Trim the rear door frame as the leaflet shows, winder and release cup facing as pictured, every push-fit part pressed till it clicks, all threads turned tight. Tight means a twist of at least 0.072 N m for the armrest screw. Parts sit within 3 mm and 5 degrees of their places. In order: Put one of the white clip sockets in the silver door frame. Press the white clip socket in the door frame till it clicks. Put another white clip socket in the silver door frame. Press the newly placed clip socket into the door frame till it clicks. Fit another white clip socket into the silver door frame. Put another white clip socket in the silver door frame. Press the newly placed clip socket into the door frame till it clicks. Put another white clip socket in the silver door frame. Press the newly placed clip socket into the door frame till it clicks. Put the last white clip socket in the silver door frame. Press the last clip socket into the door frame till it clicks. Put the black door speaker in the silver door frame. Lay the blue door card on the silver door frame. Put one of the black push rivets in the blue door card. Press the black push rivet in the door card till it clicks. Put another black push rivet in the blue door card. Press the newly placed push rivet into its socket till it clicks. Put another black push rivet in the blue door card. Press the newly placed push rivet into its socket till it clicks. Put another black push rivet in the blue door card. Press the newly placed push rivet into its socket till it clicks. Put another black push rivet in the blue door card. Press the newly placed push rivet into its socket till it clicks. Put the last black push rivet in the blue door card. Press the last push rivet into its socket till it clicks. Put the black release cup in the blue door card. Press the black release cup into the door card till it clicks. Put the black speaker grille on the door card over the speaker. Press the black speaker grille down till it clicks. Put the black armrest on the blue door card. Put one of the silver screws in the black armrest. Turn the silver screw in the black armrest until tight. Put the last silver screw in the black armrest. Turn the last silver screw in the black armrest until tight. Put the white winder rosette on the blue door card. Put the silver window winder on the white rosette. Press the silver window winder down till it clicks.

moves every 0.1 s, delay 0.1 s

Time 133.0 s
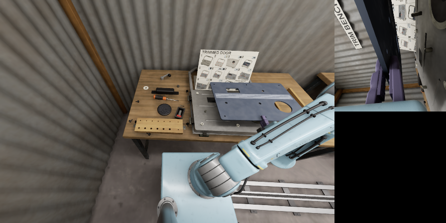C555 R628629335501496600500600504007e618552299 E500555

R501487500e504486496
R500486500e504485496
R499485500e504484496
R500485500e504484496
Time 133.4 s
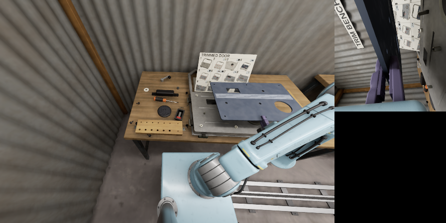C555 R628629335501496600500600504007e618552299 E500555

R500485500e504484496
R500485500e504484496
R500485500e504484496
R500486501e505485495
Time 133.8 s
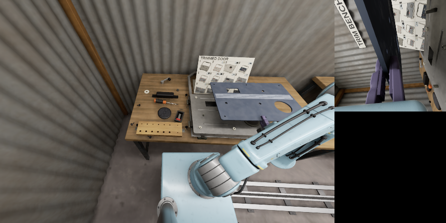C555 R628629334501496600500600504007e618552299 E500555

R500491501e509490495
Re509496495
Re508498496
Re507497497
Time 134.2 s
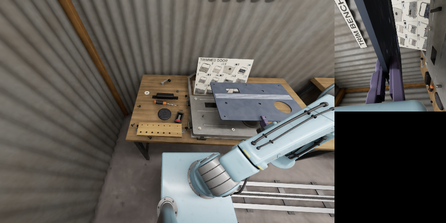C555 R628629335501496600500600504007e618552299 E500555

R500497500e507497497
hold
hold
R495503500
R490509500
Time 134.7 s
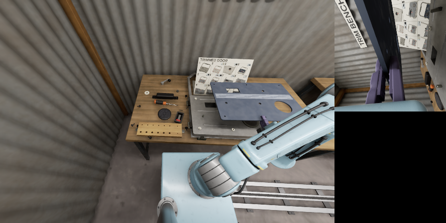C555 R627630335501496600500600504007e619552299 E500555

R484516500
R479520501504500500500
R477522501
R477522500503500500500
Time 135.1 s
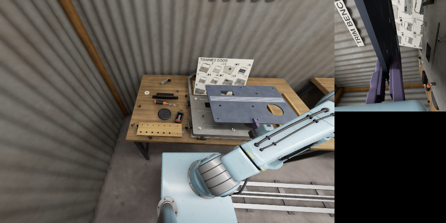C555 R620637335502495600500600505007e624559298 E500555

R477522500503500500500
R477523501504500500500
R478522501504500500500
R479521500
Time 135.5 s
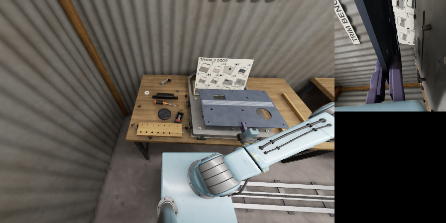C555 R610648335503494600501600506007e633573297 E500555

R483519500503500500500
R487516500
R493511500
R497507500
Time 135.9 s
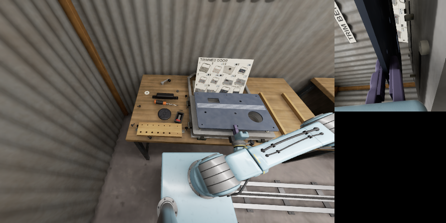C555 R603656334503494600501600506007e639588296 E500555

R499503500
R500500500
hold
hold
hold
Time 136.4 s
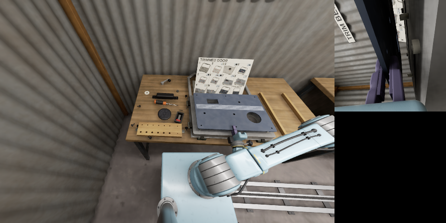C555 R603658334503494600500600506007e640591296 E500555

hold
hold
R500497500
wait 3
R500499500
hold
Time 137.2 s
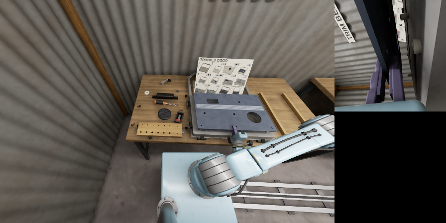C555 R603658334503494600500600506007e640591296 E500555

R500499500504500499500
R500500500
R500502500
R500503500
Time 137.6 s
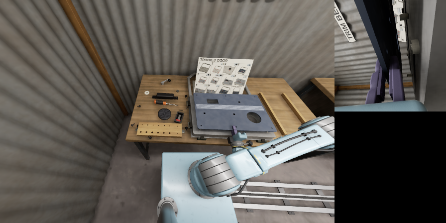C555 R603659334503493600501600506007e641592295 E500555

R500505500
R500507500
R500508500
R500507500
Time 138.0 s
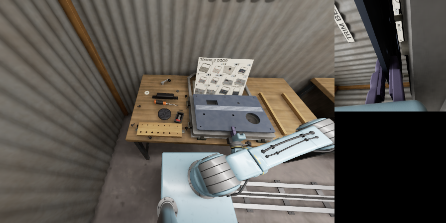C555 R603663334503494600501600506007e642596295 E500555

R500504500502500500500
R500502500501501500500
R500501500
hold
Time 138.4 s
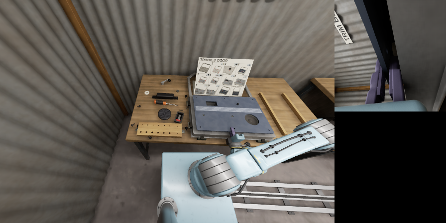C555 R603664334504496600500600504007e642597296 E500555

hold
R500499500503499499505
hold
R500500500500500500510
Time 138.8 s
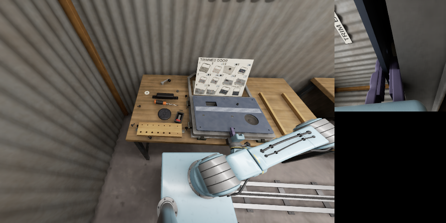C555 R603664334503495600501600505008e642598296 E500555

R500500500499500500505
R500500500
hold
R500500497
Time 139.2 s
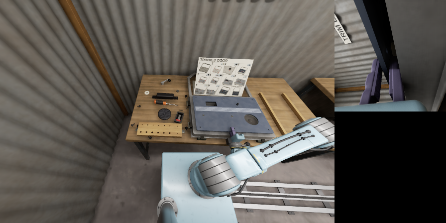C555 R603665334503497600500600503013e641597297 E500555

R500500492
R500500486
R499501483
R499501482
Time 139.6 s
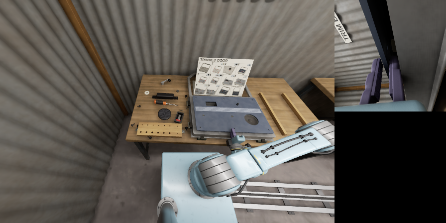C555 R603665331503496600501600504013e642598294 E500555

R499500483
R499499486
R500500492
R500501497
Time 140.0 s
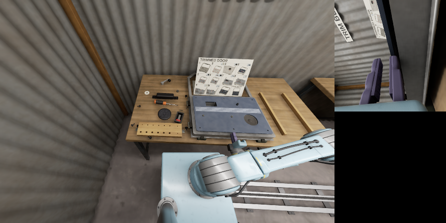C555 R603665325503496600501600504013e645599287 E500555

hold
hold
hold
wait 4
R507492500
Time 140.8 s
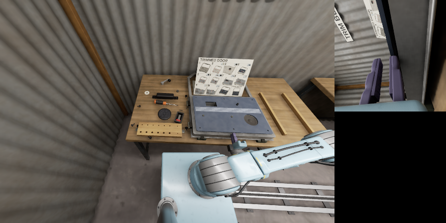C555 R603665324503496600501600504013e645600286 E500555

R515483500
R522475500
R525470501
R516474503500497498500
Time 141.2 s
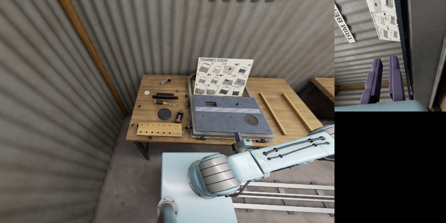C555 R609658325503496600501600504013e642589287 E500555

R505481506499493495500
R492489511499488492500
R482493516499484490503
R475494521499480489500
